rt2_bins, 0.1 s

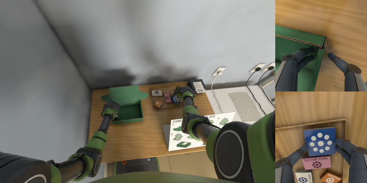R 579 -394 30, 0 3 -100, -100 0 0, 70, tips 0 -44 145, 12 43 146, -12 43 147. L 457 157 41, 8 -14 -99, -12 98 -15, 35, tips 0 27 146, 12 -26 147, -12 -25 147. Base. Camera 103 -8 1022, 51 -5 -86, -10 -99 0

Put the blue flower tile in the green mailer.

0 126 133 143 128 128 138 143 128 128 128 128 128 128 128 128 128 128 129 141 125 127 131 184 128 128 128 128 128 128 128 128 128 128 128 128
